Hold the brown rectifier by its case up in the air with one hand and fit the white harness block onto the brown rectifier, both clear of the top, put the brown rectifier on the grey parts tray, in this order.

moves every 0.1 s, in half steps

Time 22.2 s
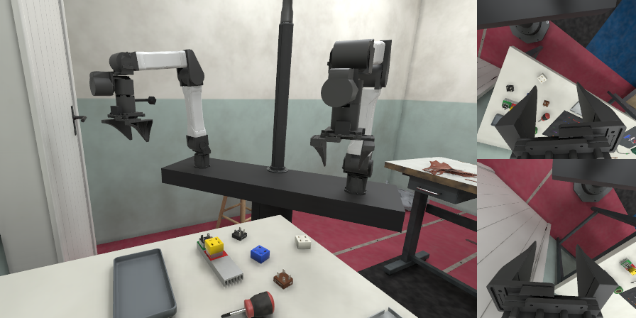C515 R415547477499600501590501457075 L565546405500600500590500457075

L500500500500500500487
L494504494498502501500
L483510484497506503500
L467522468494512506500
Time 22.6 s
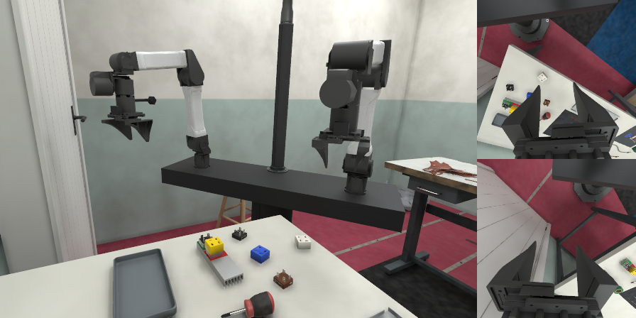C515 R415547477499600501590501457075 L563548403499600498589500455062

L452538454490518509500
L439550439488522510500
L430556429487526512500
L425556425485528513500
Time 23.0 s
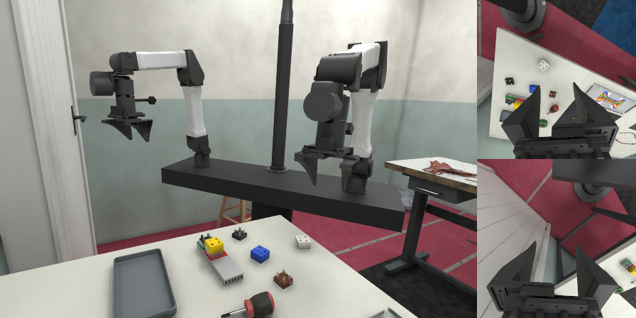C515 R415547477499600501590501457075 L552557392492599491582502443062

L423554427485528513500
L423554427485530513500
L425554427487530512500
L427554426487528512500
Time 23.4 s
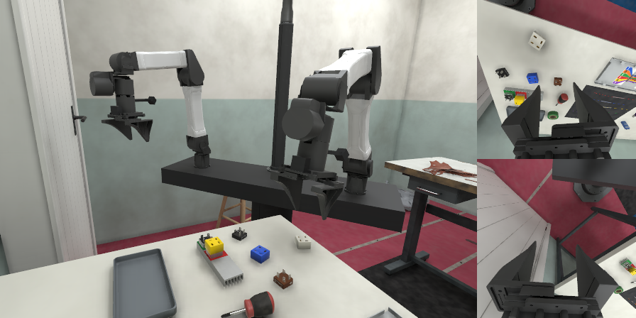C515 R415547477499600501590501457075 L539567378482597484570502429062

L431554425487526512500
L443546438489522512500
L459534454492518509500
L473520475
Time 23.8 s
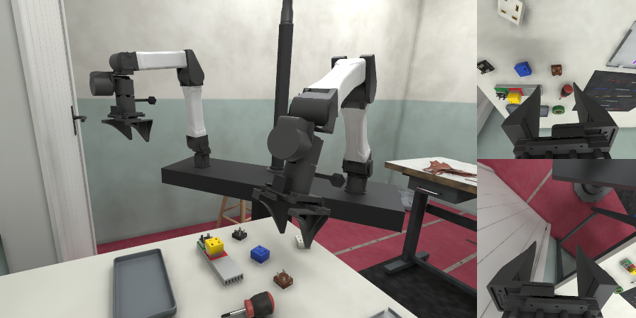C515 R415547477499600501590501457075 L529574367474595481561501421062

L486510488497506503500
L494504495498502501500
hold
L499502498500502500485
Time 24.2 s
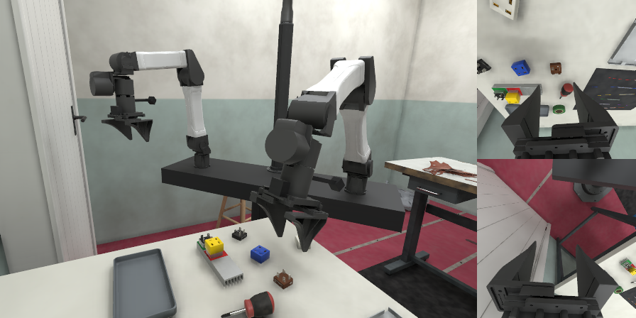C515 R415547477499600501590501457075 L529575366473594480560500420058

L497510497
L494522495
L493540492499502503500
L491560490499504504500
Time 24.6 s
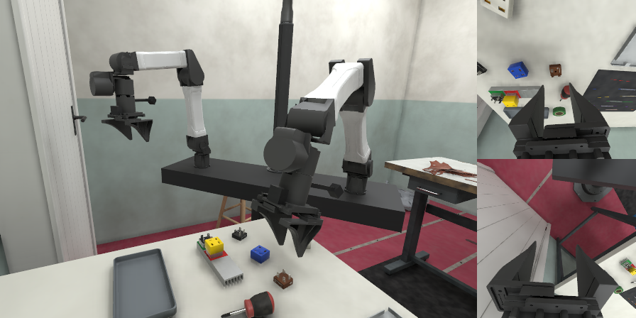C515 R415547477499600501590501457075 L528580365472594480560501420047

L489568491499504504500
L487562493
L490550495499502503500
L494544495
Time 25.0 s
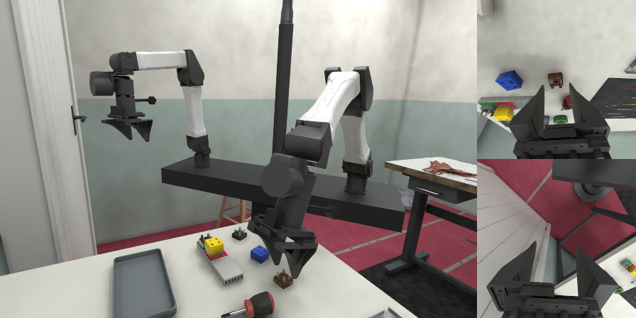C515 R415547477499600501590501457075 L526590364470593480559501419047

L495536497
L495528497
L497520497
hold
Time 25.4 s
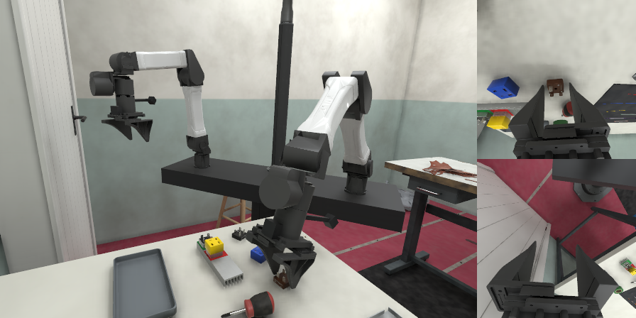C515 R415547477499600501590501457075 L525595363470593480559501419047

hold
hold
L500502500500500500460
L500502500500502500460
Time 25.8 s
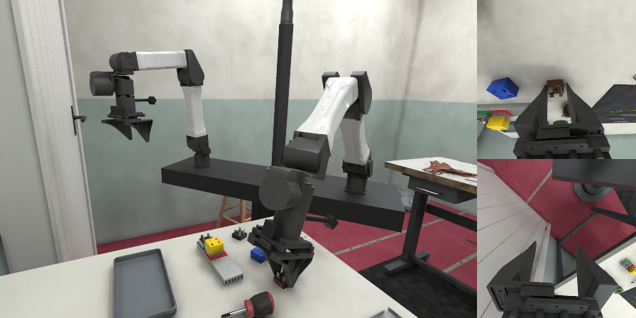C515 R415547477499600501590501457075 L526595363470593480559501419028

L500504500500502500464
hold
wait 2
R504502484497504497487 L498492501
R508508464492510494500 L498478501501500502500
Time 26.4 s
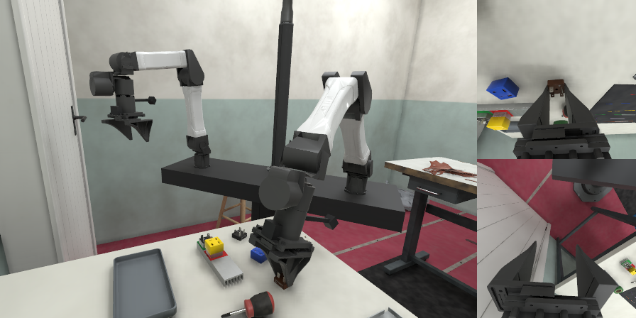C515 R415547476500600500590500457064 L525594363470593480558501419028

R519514431486518490500 L499460503503498503500
R531520403483524484500 L494446506505496509500
R539522383481528479500 L489448512508492519500
R545522375482530474500 L486456517513488527500
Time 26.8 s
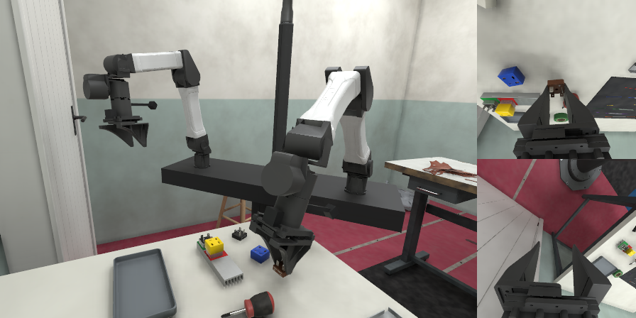C515 R420550461508599490583488446062 L525587364466592481560506420028

R552520375483530472500 L486464521516486533500
R558520382487530471500 L486470521517486535500
R565518384490530468500 L486472521518484536500
R569514385491528465500 L485472519518484536500
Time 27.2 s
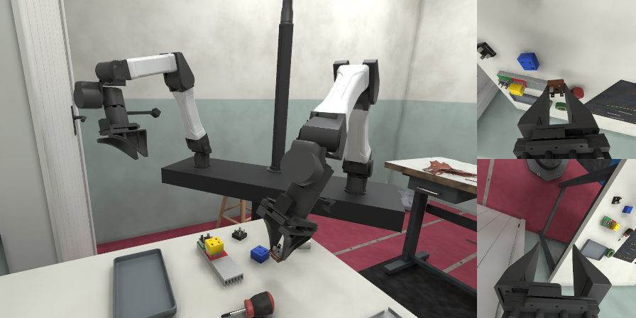C515 R430554439523595479567469433062 L522581368449585487563527427028

R576510387493526464500 L483472520518484538500
R580510394497526463500 L486470521518484538500
R579510402500524460500 L486470521518484536500
R577510409502522460500 L485470519518484536500
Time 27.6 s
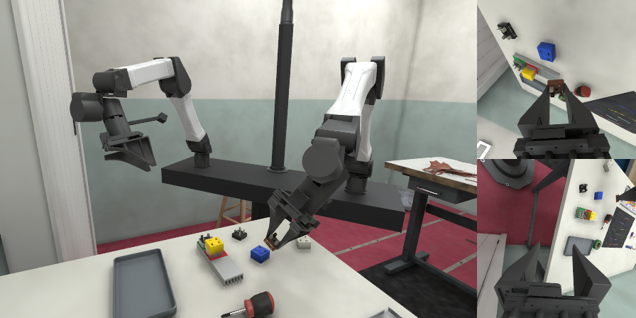C515 R445556420541587472546454424062 L520577372432572490561549438028

R580506413506520458500 L485472519518484536500
R583502416509518460500 L488472521518484538500
R588504420512516459500 L488470523518484538500
R591506428515516460500 L488470521518484536500
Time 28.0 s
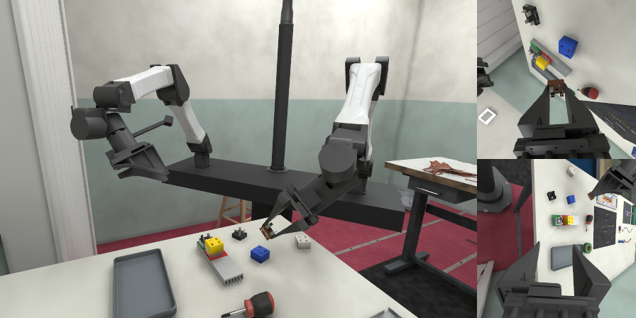C515 R460556405558576470524449417062 L518572376418556489554569451028

R589506435517514459500 L488468521518486536500
R584504441519512459500 L486468521518486536500
R582504447521508460500 L488468521516486537500
R584506453524506461500 L489468520516484537500
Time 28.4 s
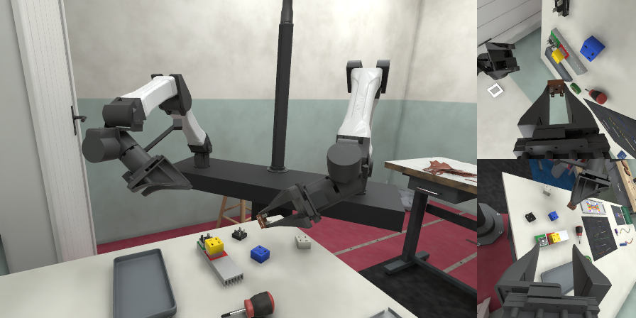C515 R476558394573563474505456410062 L515567379409537485540584464028

R586508459524506463500 L490468522518484536500
R585508463527504465500 L491468519518486538500
R583508470527502465500 L491470519518486536500
R577508478527500466500 L494474521516488533500
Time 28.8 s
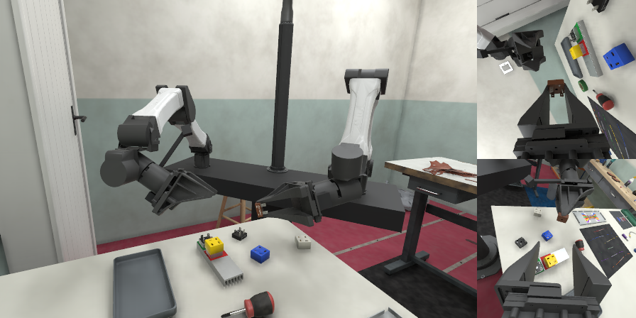C515 R492559387585549481494472404062 L513562383404517478522595477028

R562508485523498474500 L495478518512490526500
R545504488517498482500 L496484514508492519500
R525502494 L496490508505496511500
hold
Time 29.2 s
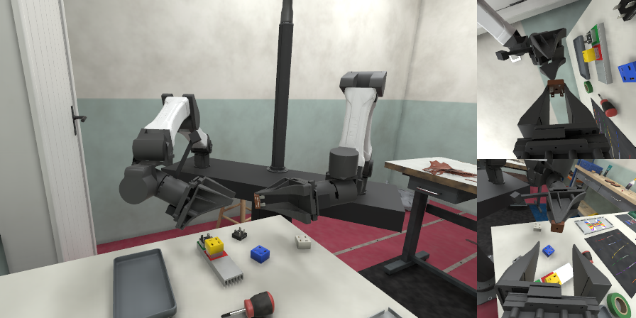C515 R501560385591540487492484402062 L512559385404506474511598484028

R504502499
hold
R502500499501500497485
R508498500
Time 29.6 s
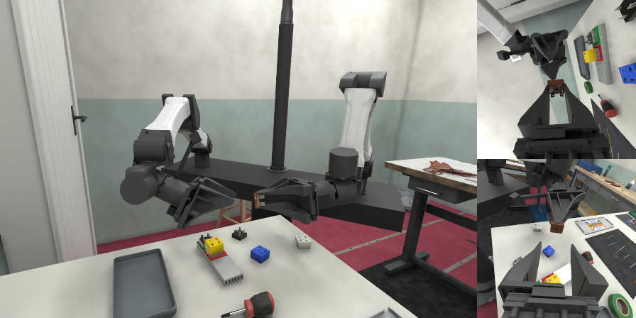C515 R502560385591540487493485401047 L512559385404506474510598484028

R518500499501502497500
R533500498503502497500
R543498497503502497500
R543496497503502497500
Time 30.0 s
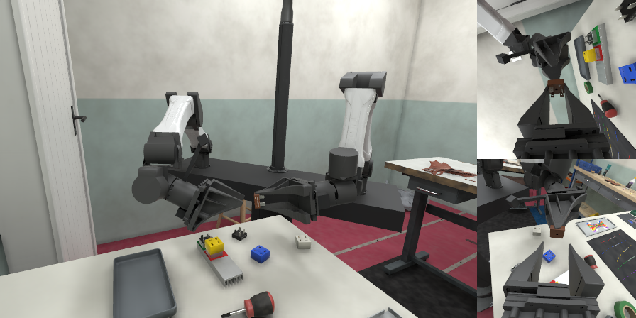C515 R507561385591539487491487401047 L512559385404506474510598484028

R537496497
R530496497502502499500
R527496498
R520496498
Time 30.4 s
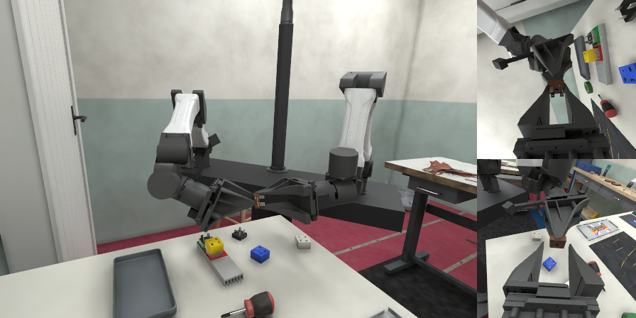C515 R513560385592538487490489401047 L512559385404506474510598484028

R514496498
R508496498
hold
hold
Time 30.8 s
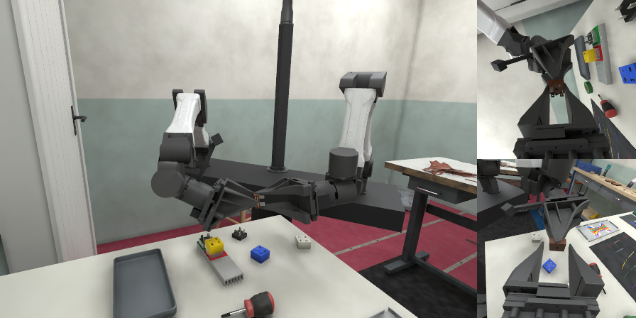C515 R514560385592538487490489401047 L512559385404506474510598484028

R499494498497500505495
R499492496495498506500
R499492498495498506500
hold
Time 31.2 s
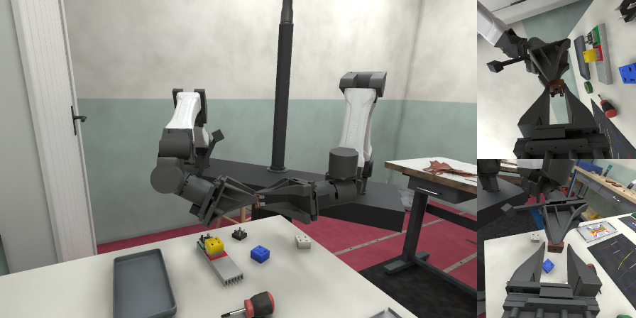C515 R514559384591540487492486401042 L512559385404506474510598484028

R500504500
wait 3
R500506500
R500506500501502502500
hold
R499504498
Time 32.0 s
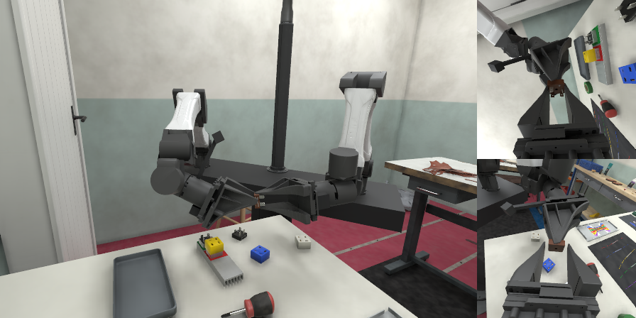C515 R514560384591540487491487401042 L512559385404506474510598484028

R501500497500500500500
hold
hold
R499504503
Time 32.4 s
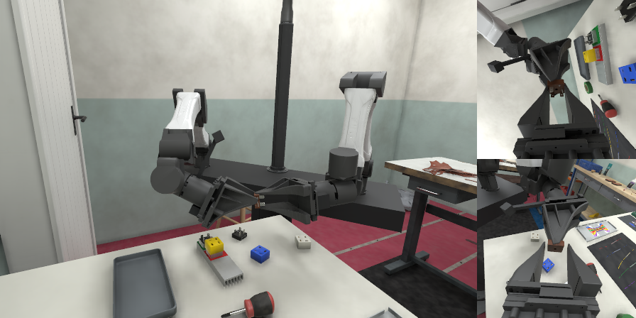C515 R514559384591540486491487401042 L512559385404506474510598484028

R499504504502498499500
hold
hold
hold
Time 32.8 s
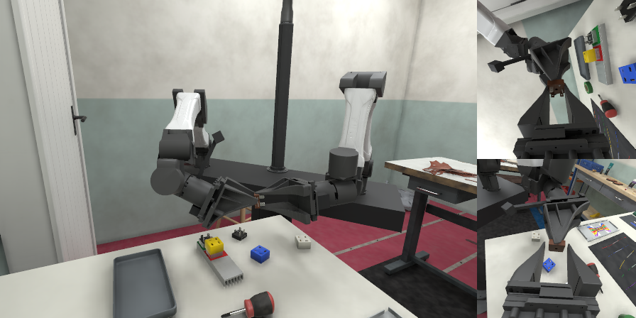C515 R514560385591540487492487401042 L512559385404506474510598484028

R501500502502498499460
R501500502502498499460
R501500502500498500469
hold
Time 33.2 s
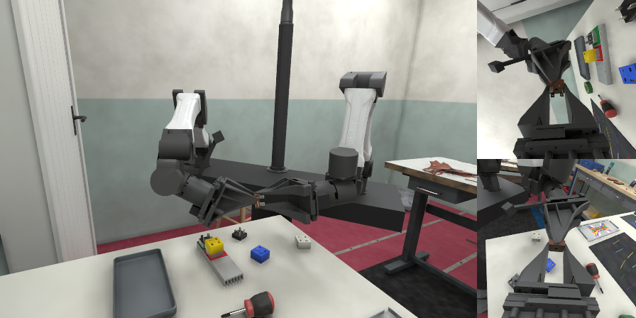C515 R514559384591541488492488401028 L512559385404506474510598484028

hold
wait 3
L500500500498500501534
hold
hold
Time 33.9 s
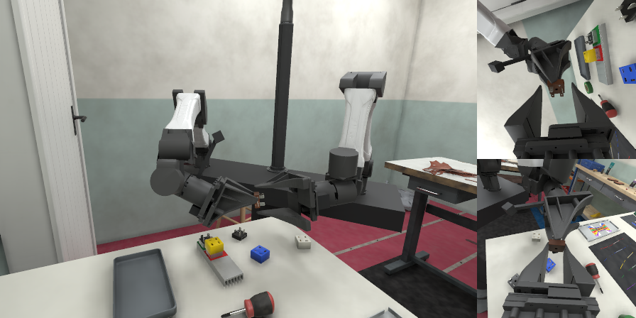C515 R514559384591541488492488401028 L512559385404506474510598484062

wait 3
R499502503 L502498499
R497502503 L508498500
R492502502 L517500501499500498500
R484504503 L527500500499498496500
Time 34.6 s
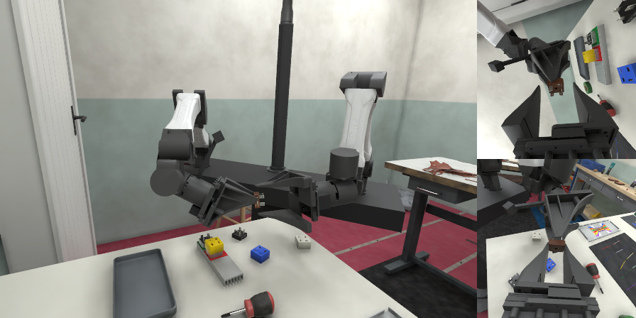C515 R513560385590541488492487401028 L514559385404506474511598485062

R474504504 L532502501498496488500
R466506504 L531508507499494477500
R466504504 L527514513498492467500
R473502502 L526522515498490461500
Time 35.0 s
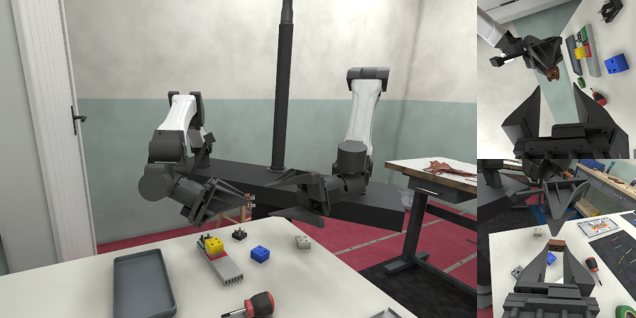C515 R508561385590541488492487401028 L519560386406518470523596484062

R484500501 L528528515498490459500
R492500500 L526528517499490456500
L526528517499490456500
L528526516499488454500
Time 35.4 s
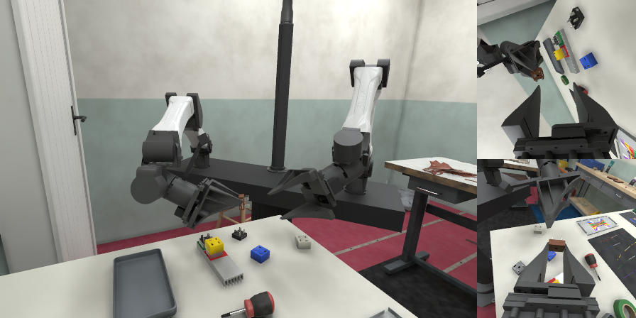C515 R505561385590541488492487401028 L524565389416542464549586487062

R501498502 L528526516497488457500
L530524516497490457500
L529524514497490457500
L530522516497490457500
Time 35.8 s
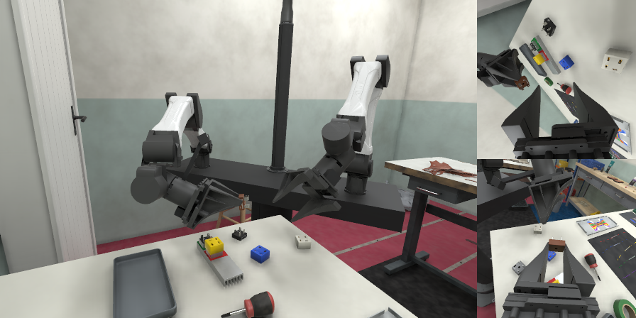C515 R505561385590541488492487401028 L529570392434562459571569490062

L530524516499490456500
L528524515499490456500
L528524515497490455500
L528524515497490455500
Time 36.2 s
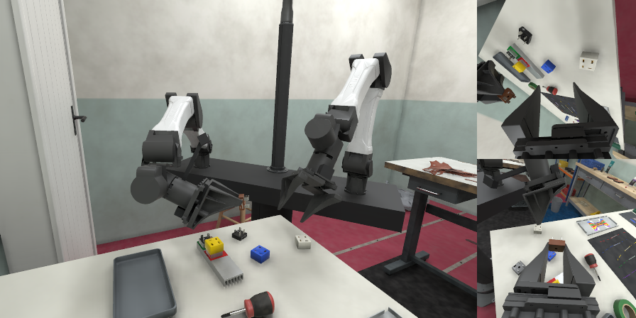C515 R505561385590541488492487401028 L534574395456578455588547496062

L530524516499490454500
L529522518499488456500
L529520518500488458500
L529520514498488459500
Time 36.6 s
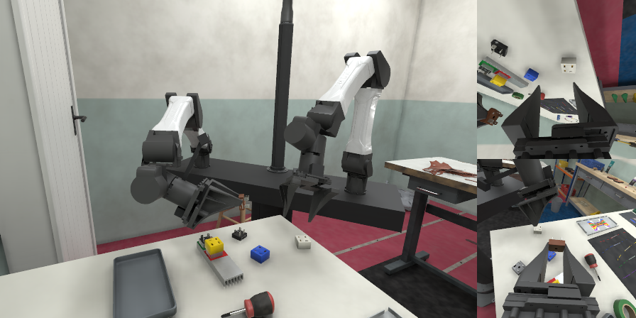C515 R505561385590541488492487401028 L539578398483586452598521502062

L526516511497490463500
L521512508498494473500
L514508506499496484500
L508504504
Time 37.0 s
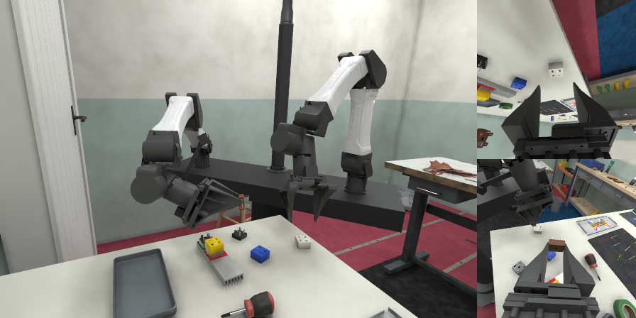C515 R505561385590541488492487401028 L543581400500587451600503506062

hold
hold
L499512496499498498488
L498524494499496498500
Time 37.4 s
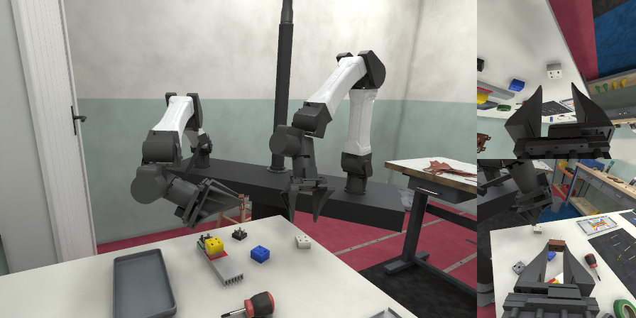C515 R505561385590541488492487401028 L543582400502587451600501506050

L497538490
L496544489500496500500
L498544488
L500538487
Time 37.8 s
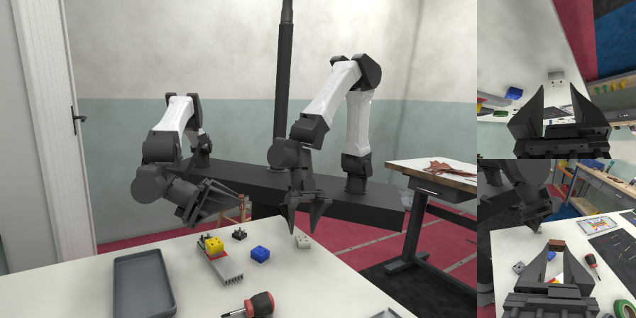C515 R505561385590541488492487401028 L543589398503587451600501508050

L500528492
L498518494
L499510496
L499506498
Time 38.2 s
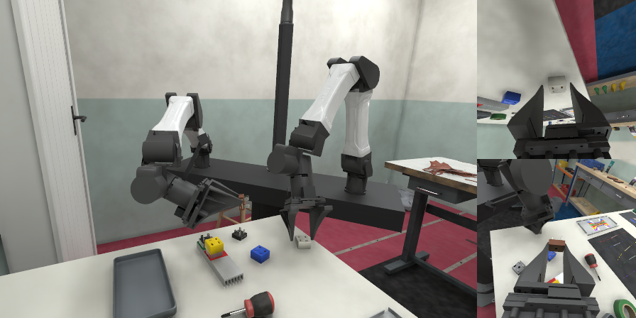C515 R505561385590541488492487401028 L542592397504587451600501509050

hold
hold
L501506502500500500488
L501508502500500500460
L500506500500500500460
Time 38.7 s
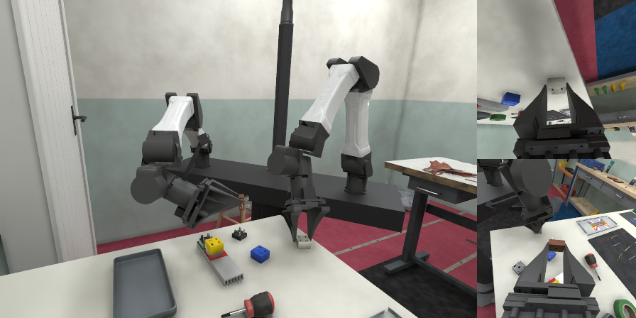C515 R505561385590541488492487401028 L543593397504587451600501509031

L500504500500500500490
L500504500500500500490
L500504500500500500490
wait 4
R502496499495502497500 L499492498
R503496497489504499500 L501480497
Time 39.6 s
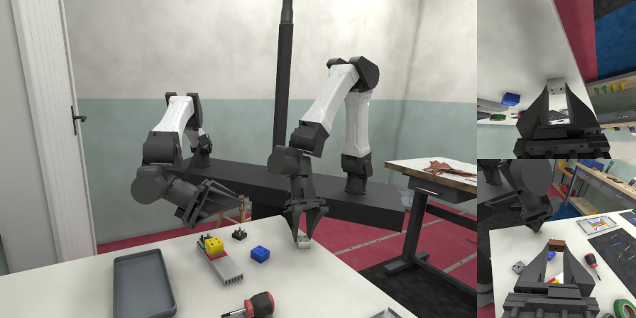C515 R506562385590541487492486401028 L543593397504587451600501509031

R506492494480506502500 L501460496502502506500
R509490489470508505500 L498448492504502511500
R512490486463510507500 L493448485505504522500
R514490485461512510500 L490456482507504529500
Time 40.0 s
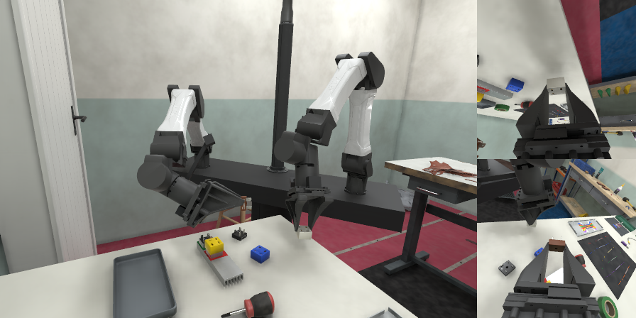C515 R507561383588540474487467406028 L542584395495588453599510508031

R517488486461514510500 L489462476509506537500
R517488486461514508500 L488464474510506539500
R515488487461514508500 L485466473509506541500
R515488487461512508500 L485466473509506541500
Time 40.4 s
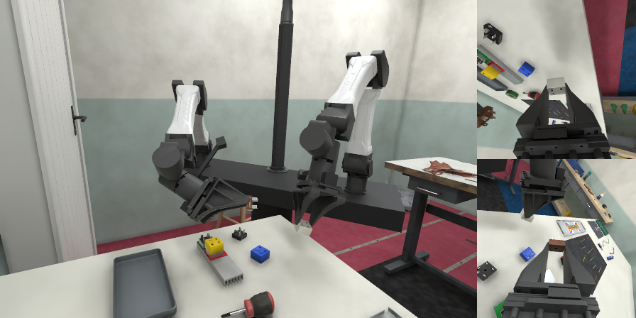C515 R510559381583536457482445419028 L540578391472587459594533506031

R515488487461512508500 L485466473509508541500
R514488485459512509500 L487464473509508541500
R514488485459514509500 L489464472509506543500
R514486485459514509500 L489464472507506544500
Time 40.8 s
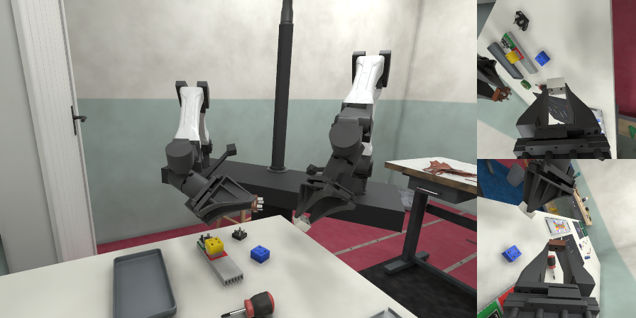C515 R513558378577527443480425437028 L538572386448578465582557505031

R514486485459514509500 L487464473507506542500
R515484487459514509500 L490464474509506541500
R515484487459514509500 L490464474509506543500
R513490488461512510500 L489462472509506543500
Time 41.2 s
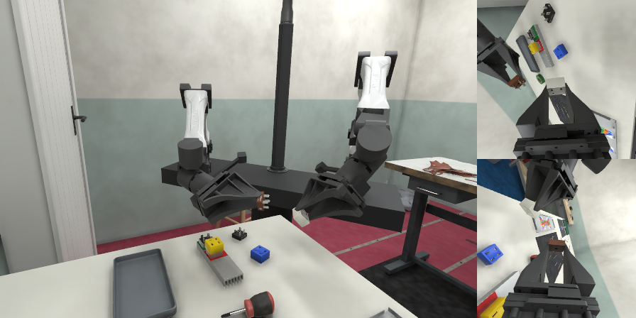C515 R516556376571515431479411460028 L537566381428563471565576506031

R513492488461512510500 L489462470509506543500
R514494490463512509500 L489462470509506543500
R510494493471510507500 L491464469509506543500
R507496496478506505500 L491464469509506543500
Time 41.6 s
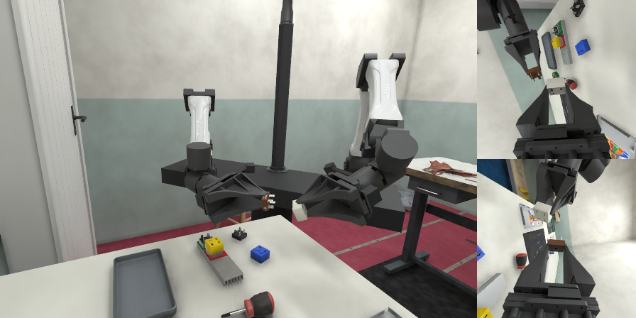C515 R518555374565504424482404480028 L535559376413543477542590509031

L489464472510506541500
L488464474510506539500
L482470483508506533500
R499500498 L479478492506504525500
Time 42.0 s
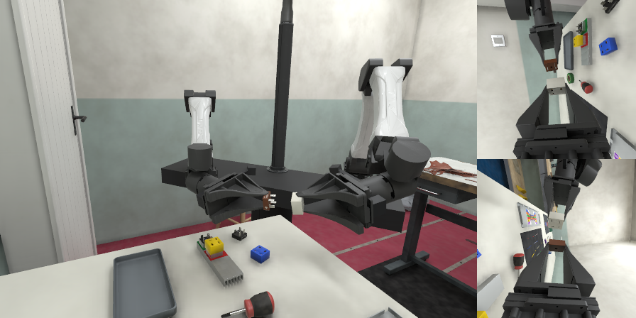C515 R518555374565502424482403482028 L532554372404523482521597513031

L481488500503502516500
L483496505
L488500508
hold
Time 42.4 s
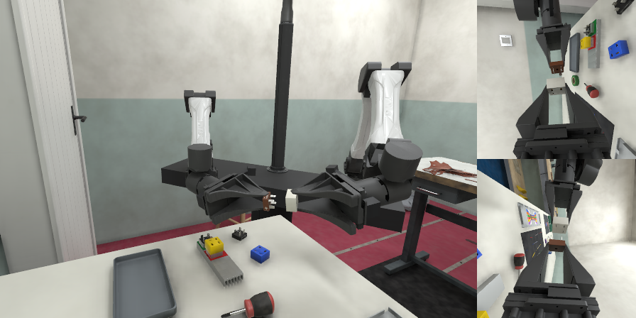C515 R518555374565502424482403482028 L530553372403519483517598513031

hold
hold
L496502499
L491502499
L485504498501500502500
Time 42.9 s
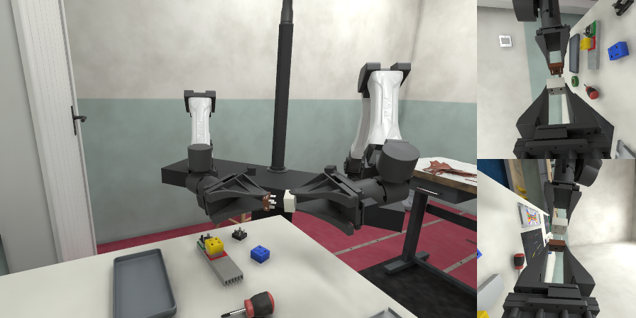C515 R518555374565502424482403482028 L528553373403519483517598513031

L481504500501500504500
L480504502
L480504502501500502500
L486504502
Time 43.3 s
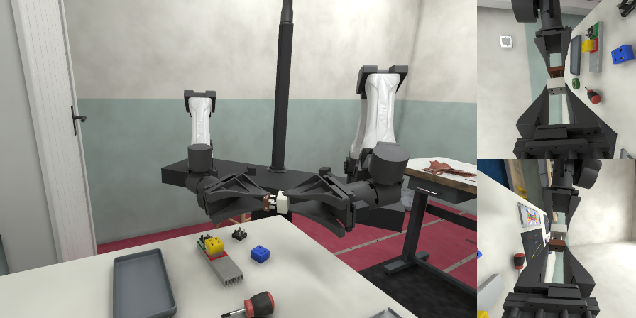C515 R518555374565502424482403482028 L525554373403518483515598514031

L492502500
hold
hold
L496500501502498499500
L495502504503496501500
